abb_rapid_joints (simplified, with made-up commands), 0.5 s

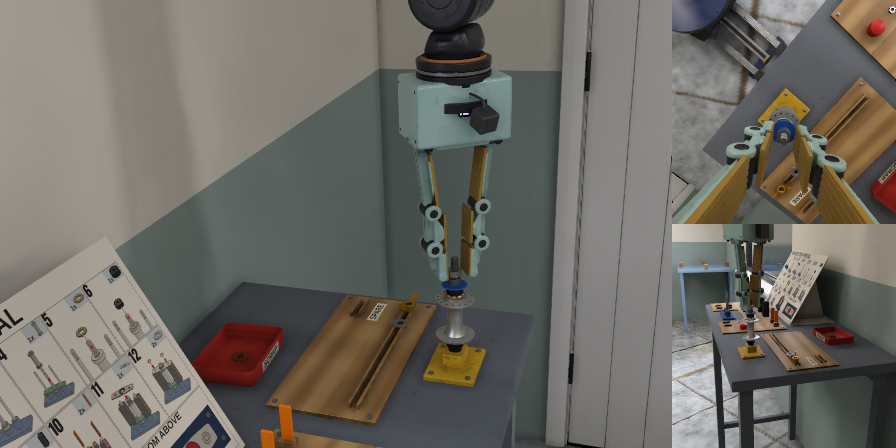R joints 7 35 106 0 38 -131, 763 -92 166, 0 0 -100, 84 55 0, 27. Torso joints 164. Camera 548 862 612, 34 -86 -37, -94 -35 -6
MoveAbsJ [7.2,35.4,106.4,0.2,38.2,-130.6], v10, fine, tool0;
g_MoveTo 27.3;
Set_torso [163.9];

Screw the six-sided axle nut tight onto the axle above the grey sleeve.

MoveAbsJ [7.2,35.4,106.4,0.2,38.2,-130.0], v10, fine, tool0;
g_MoveTo 8.3;
